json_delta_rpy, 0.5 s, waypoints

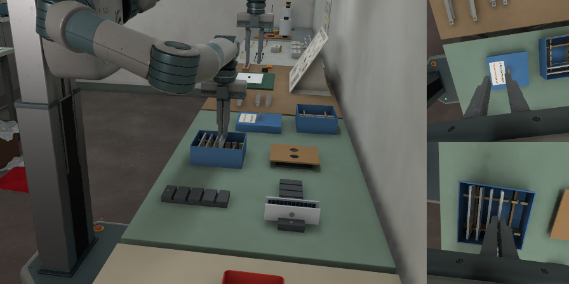R 507 -123 82, 0 0 -100, 100 -1 0, 4. L 566 248 238, 0 -1 -100, 100 0 0, 30. Base. Camera 665 -1353 557, -14 92 -38, 99 16 2

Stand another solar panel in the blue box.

{"right": {"position": {"x": 0.2, "y": -0.2, "z": -11.5}, "grip": 0.00}, "left": {"position": {"x": 0.0, "y": 0.1, "z": 0.0}}, "base": {"forward": 0.0, "left": 0.1, "turn_left": 0.0}}
